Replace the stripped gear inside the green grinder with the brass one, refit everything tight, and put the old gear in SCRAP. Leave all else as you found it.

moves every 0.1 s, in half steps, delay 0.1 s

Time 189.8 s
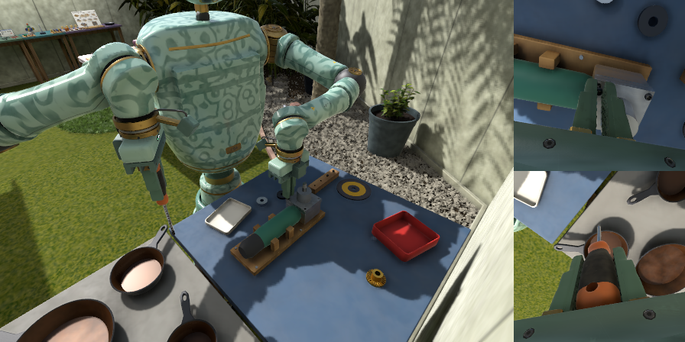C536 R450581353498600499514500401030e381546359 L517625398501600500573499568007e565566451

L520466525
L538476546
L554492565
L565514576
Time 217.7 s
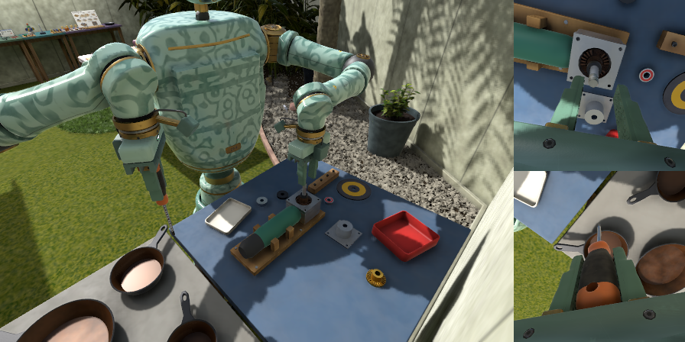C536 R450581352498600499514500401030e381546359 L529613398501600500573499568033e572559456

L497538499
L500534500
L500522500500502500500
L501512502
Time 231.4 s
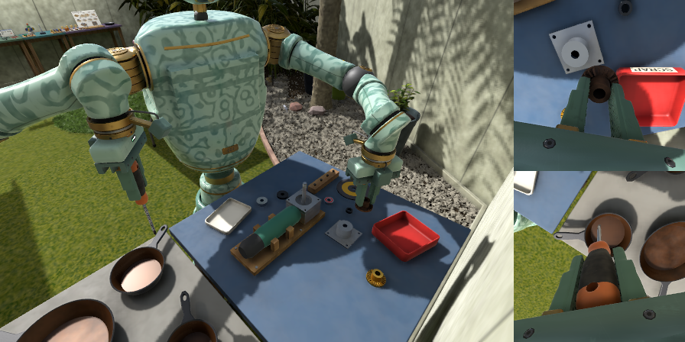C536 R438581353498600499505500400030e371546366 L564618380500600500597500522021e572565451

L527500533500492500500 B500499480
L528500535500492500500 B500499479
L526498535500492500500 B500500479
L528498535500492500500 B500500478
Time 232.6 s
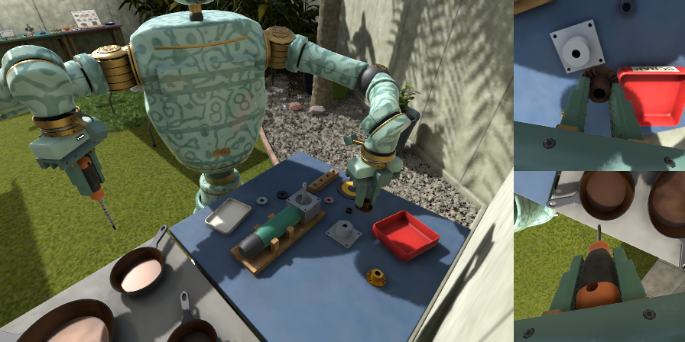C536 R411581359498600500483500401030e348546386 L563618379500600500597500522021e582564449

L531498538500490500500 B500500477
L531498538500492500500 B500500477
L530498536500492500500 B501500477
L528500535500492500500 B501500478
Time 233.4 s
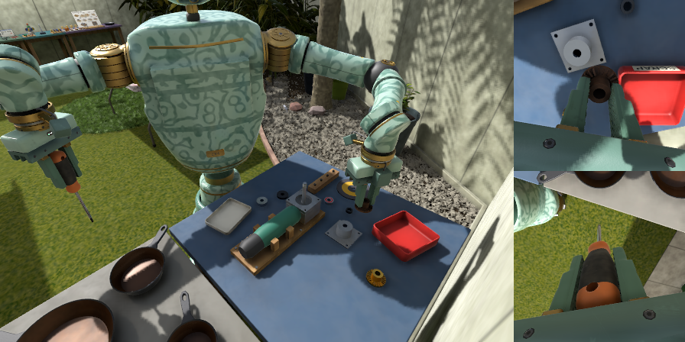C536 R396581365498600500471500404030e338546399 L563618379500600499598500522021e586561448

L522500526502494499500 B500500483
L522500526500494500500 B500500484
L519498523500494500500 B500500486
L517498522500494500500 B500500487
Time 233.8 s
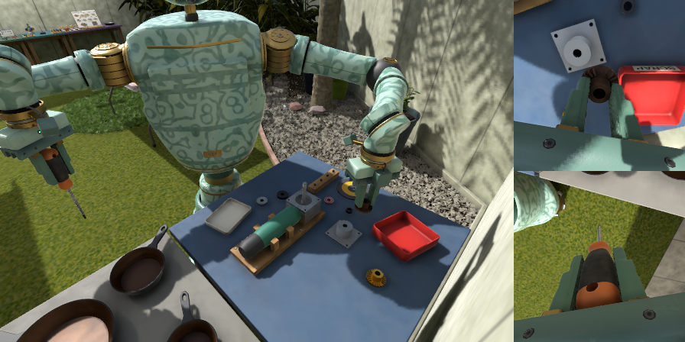C536 R391581368498600500466500406030e333546405 L563618379500600500598500522021e587560447

L516498520 B500500488
L513498517500496500500 B500500490
L511498513 B500500491
L510500511500498500500 B500500493
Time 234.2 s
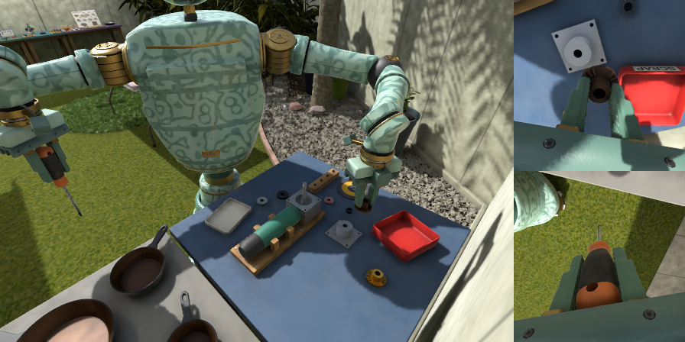C536 R387581370498600500463500407030e331546409 L563618379500600500598500522021e587558447

L508500510500498500500 B501500495
L505498507500498500500 B501500496
L503498503
B500500499
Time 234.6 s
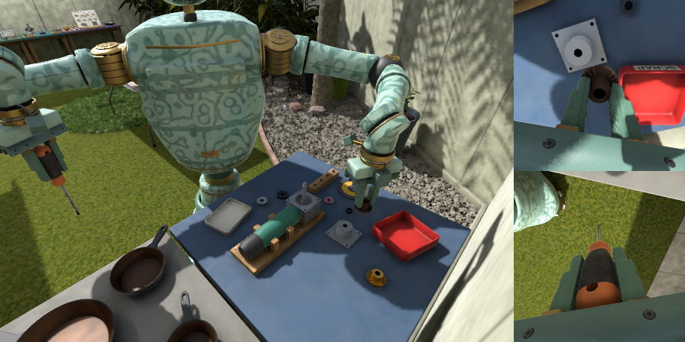C536 R385581371498600500461500408030e330546411 L563618378500600500598500521021e588558446

hold
hold
L512494498
L526500497
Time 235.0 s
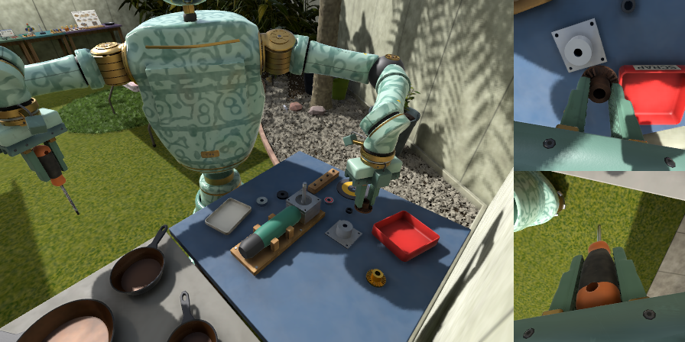C536 R385581371498600500461500408030e330546411 L563618378500600500598500521021e588558446

L550512492
L572522488
L587526487
L587526487499498498500
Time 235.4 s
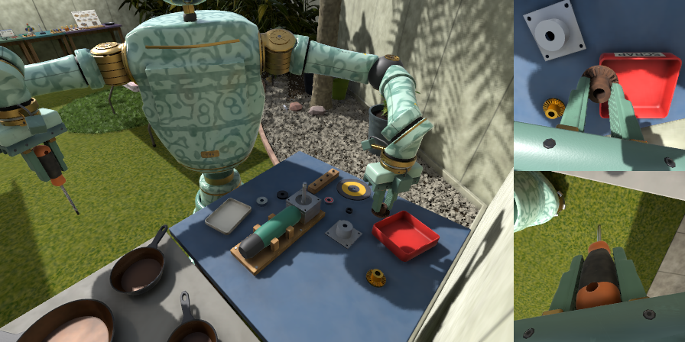C536 R385581371498600500461499408030e329546411 L576622376500600500598500521021e588558447

L574526487
L558524489
L534524494
L515524499
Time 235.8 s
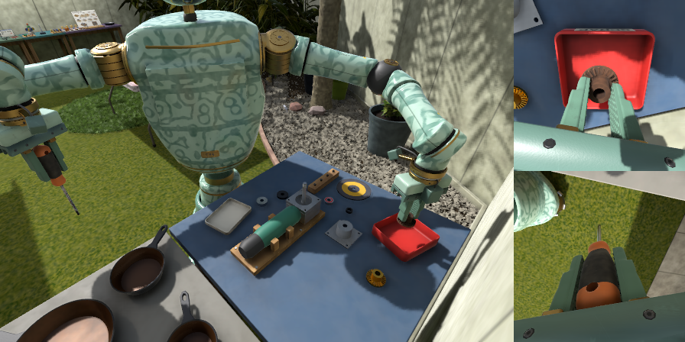C536 R385581371498600500461500408030e329546411 L591627374500600501597500522021e587560445

L503518501
L498510501
L500504500
hold
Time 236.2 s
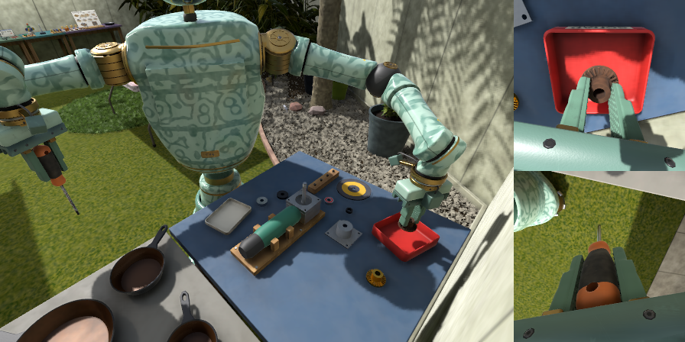C536 R385581371498600500461500408030e330546411 L592631374501600500597499522021e586562444

hold
hold
L498506501
L499516503
L499528503
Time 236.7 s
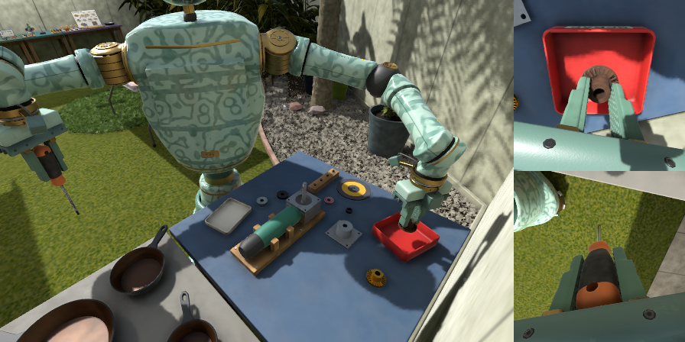C536 R385581371498600500461500408030e330546411 L592632374501600500597499522021e586562444

L500538500
L500538500
L500532500
L501520502
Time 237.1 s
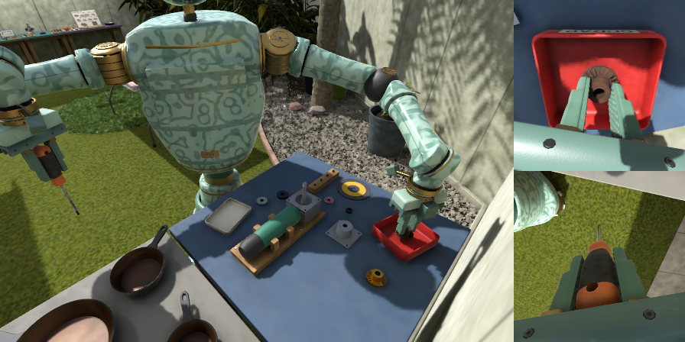C536 R385581371498600500461500408030e330546411 L591639374500600500597500522021e585565443

L499508503
L498502501
hold
hold
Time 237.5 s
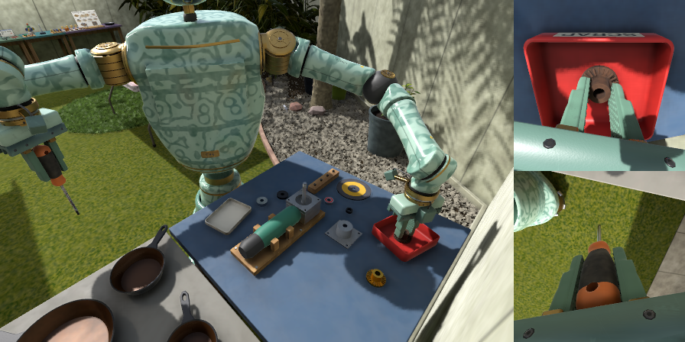C536 R385581371498600500461500408030e330546411 L592642374501600500597499522021e584567443

L500512500500500500514
hold
hold
hold
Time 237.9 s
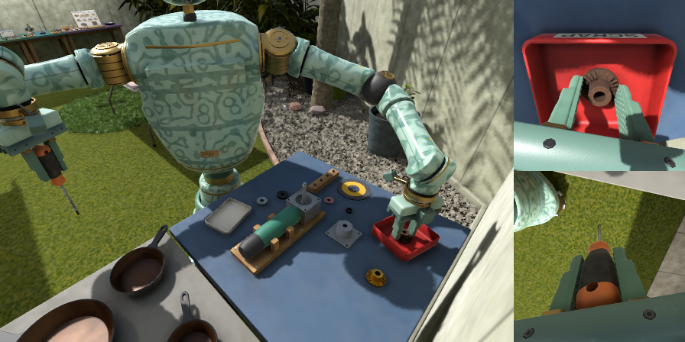C536 R385581371498600500461499408030e330546411 L591643374501600500597499522036e584567442

L500502500
L500492500
L500480500
L501470502
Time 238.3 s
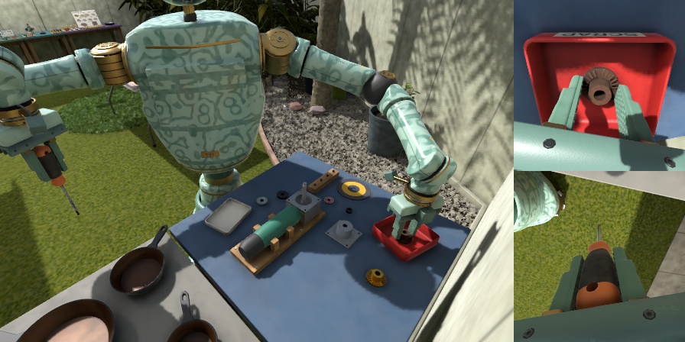C536 R385581371498600500461500408030e329546411 L591642374501600500597499522035e584567442

L498470501
L493482492
L482494481
L465498464
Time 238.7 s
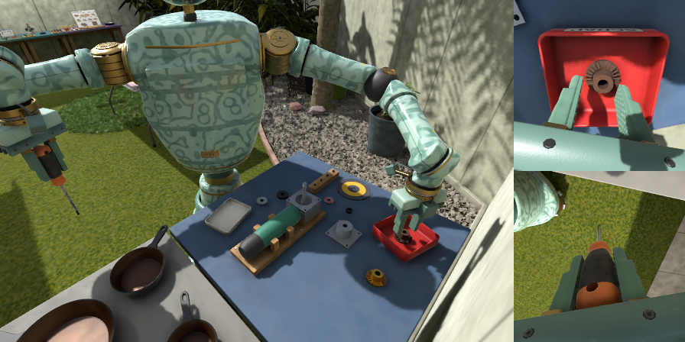C536 R385581371498600500461499408030e329546411 L590638372501600500597499522035e585565443

L449498449
L439500439
L435500434498500501500
L433500433
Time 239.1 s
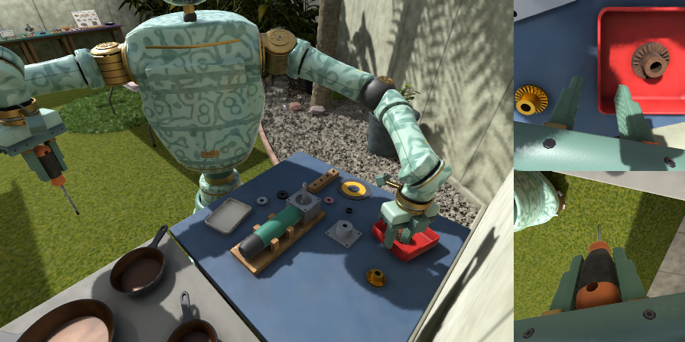C536 R385581371498600500461499408030e330546411 L579638361500600500597500522035e580568433

L436498436
L446498446500500500500
L459498458
L476498477
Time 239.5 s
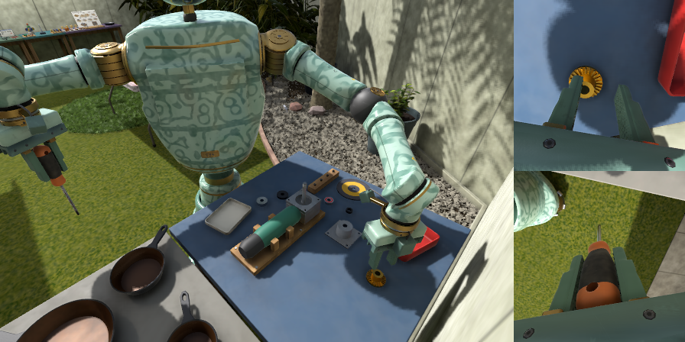C536 R385581371498600500461500408030e330546411 L566637347500600500597500522035e569570420

L490502491
L499504498
L500504500
hold
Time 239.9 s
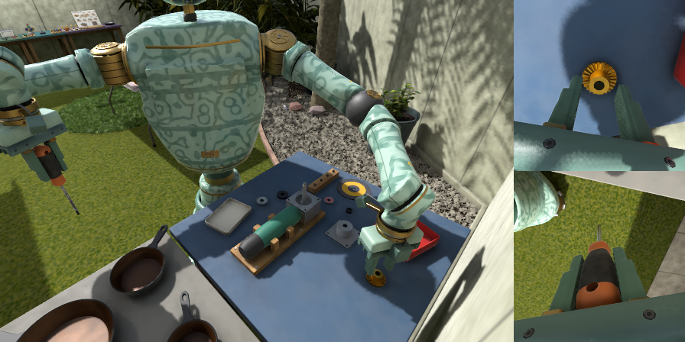C536 R385581371498600500461500408030e330546411 L564638345500600500597500522035e566571416

hold
hold
L502512499
L502522499
L500524500
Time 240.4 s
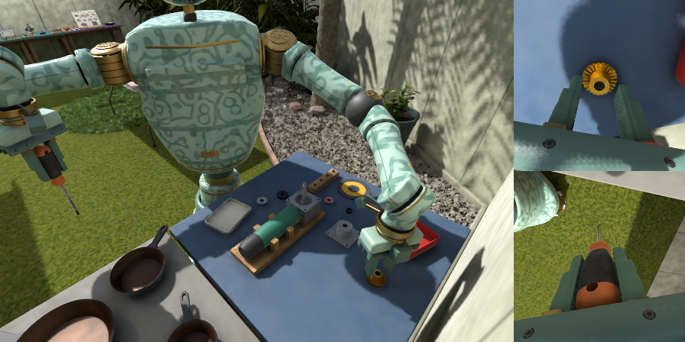C536 R385581371498600500461500408030e330546411 L564639345500600500597500522035e565571416

L500518500
L501510502
L500502500
hold
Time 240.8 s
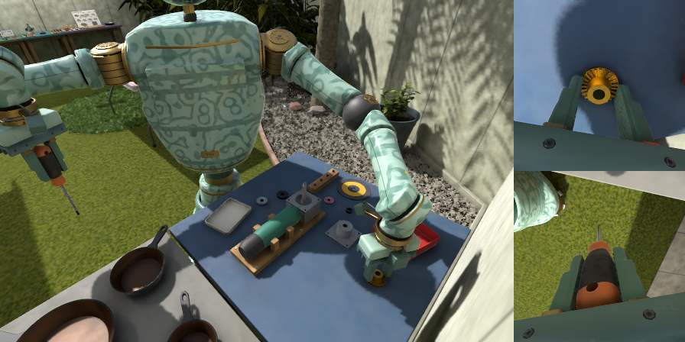C536 R385581371498600500461500408030e329546411 L564644345500600500597500522035e564573415

hold
L501498502500500500464
hold
hold
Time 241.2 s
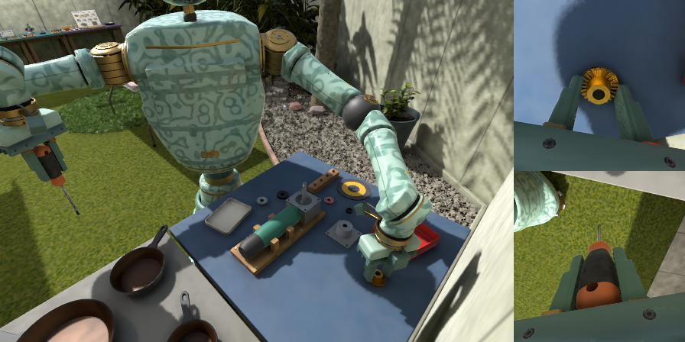C536 R385581371498600500461500408030e330546411 L564644345500600500597500522021e564573415

hold
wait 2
L498488501
L498476501e511484502
L496460506500498500500e520476508
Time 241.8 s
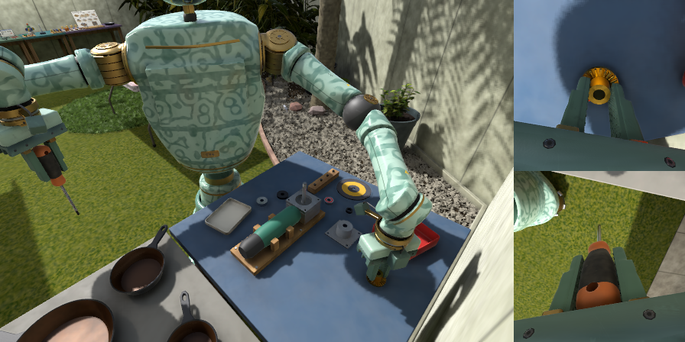C536 R385581371498600500461500408030e329546411 L564643345500600500597500522021e564573416

L489448517501496502500
L477444536501492502500
L465448556500488500500
L456452565502486499500
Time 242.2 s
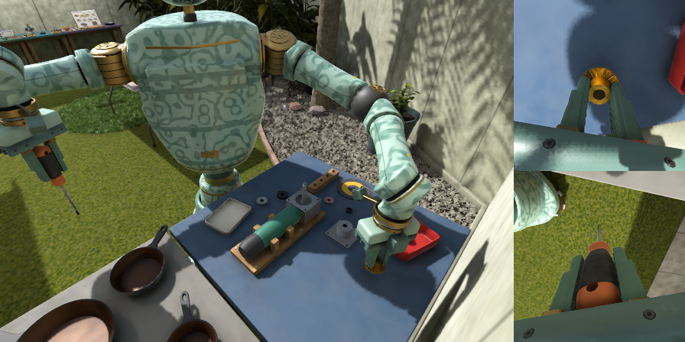C536 R385581371498600500461500408030e330546411 L561633348500600499597500526021e571568420

L453452569503484501500
L452452571503482501500
L452452571503484501500
L452452571501484502500
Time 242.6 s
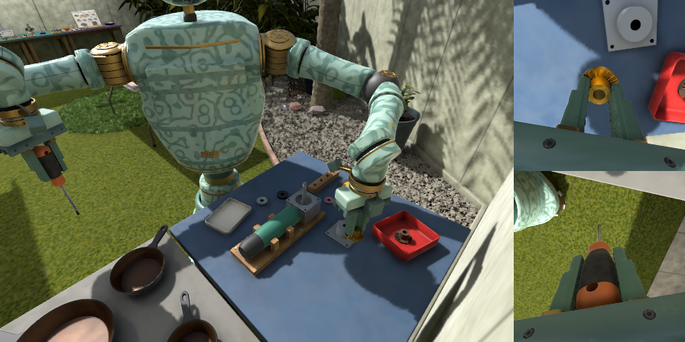C536 R385581371498600500461500408030e329546411 L551622363501600499593500537021e580562430

L452454571503484501500
L452452571503484501500
L453454569502484499500
L464464554502486499500
